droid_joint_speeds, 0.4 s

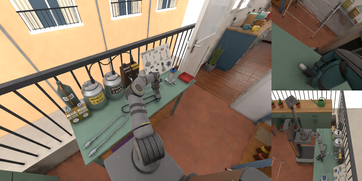R joints 18 75 -59 67 -140 -85 -54, 333 -372 790, 18 -3 -98, -94 27 -18, 12, tips 13 26 104, 18 51 105, 4 50 105. Torso joints 518. Base. Camera 4 109 1490, 54 -42 -73, -61 -79 0

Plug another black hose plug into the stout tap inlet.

[0.29, -0.46, 0.25, -0.17, 0.69, -0.20, 0.38, 1.00, 0.000, -0.004, 0.001, 0.001, -0.001, -0.001, 0.000, -0.003, -0.002, 0.000, 0.000, 0.000, 0.000]
